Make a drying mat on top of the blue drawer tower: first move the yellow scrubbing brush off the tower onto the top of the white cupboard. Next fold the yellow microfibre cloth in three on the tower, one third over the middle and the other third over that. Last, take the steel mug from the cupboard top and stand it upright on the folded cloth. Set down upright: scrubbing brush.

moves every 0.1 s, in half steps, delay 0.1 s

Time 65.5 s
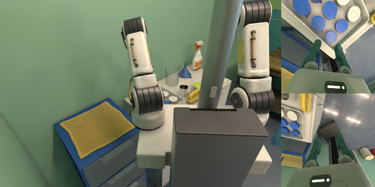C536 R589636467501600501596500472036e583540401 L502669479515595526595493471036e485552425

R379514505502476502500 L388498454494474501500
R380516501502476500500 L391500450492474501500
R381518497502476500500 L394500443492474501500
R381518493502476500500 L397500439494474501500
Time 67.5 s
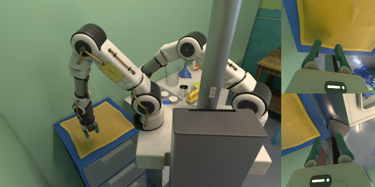C536 R484664436497600505586500551036e540564403 L426670399497600509585498553036e457546382

R447558442502482500500 L472532428494486501500
R471568456 L483548456496490501500
R493570472500496502500 L495558481
R504560487 L501554496
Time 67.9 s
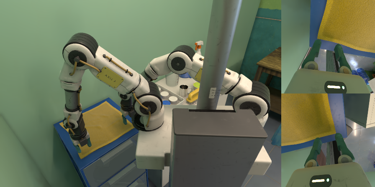C536 R472677423497600506580499561036e530576398 L420678383496600506578500563036e449554375

R509542496 L502540500
R506524499 L502522500
L502508500
hold
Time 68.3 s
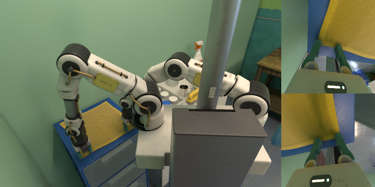C536 R472685422496600505579500561036e529580399 L420685383496600505578500563036e445558376

hold
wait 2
R504500503 L502498502
hold
L502498502
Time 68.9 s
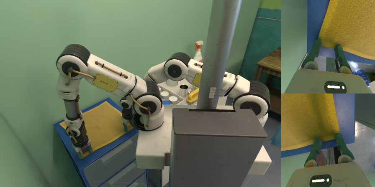C536 R473685422496600505579500561036e529580399 L420685383496600505578500563036e445558376

R502498500
hold
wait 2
R502502498 L502502500
R502504498 L502504500
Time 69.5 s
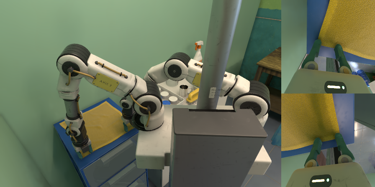C536 R473685422496600505579500561036e529580399 L420685383496600505578500563036e445558376

R502506500 L502506500
R502498500 L502498500
hold
hold
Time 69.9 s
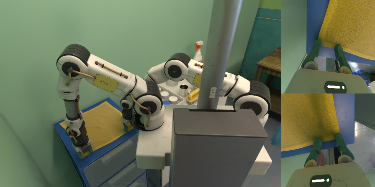C536 R473685422496600505579500561036e529580399 L420685383496600505578500563036e445559376

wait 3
R502500500500500500464 L502500500500500500464
R502502500 L502502500
R502504500 L502504500
R502504500
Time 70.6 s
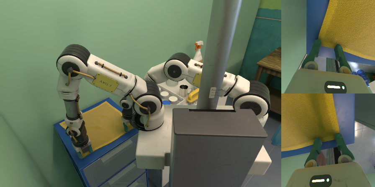C536 R473686422496600505579500561036e529580399 L420686383496600505578500563036e445559376

R500504500
L502504500
R502502500
hold
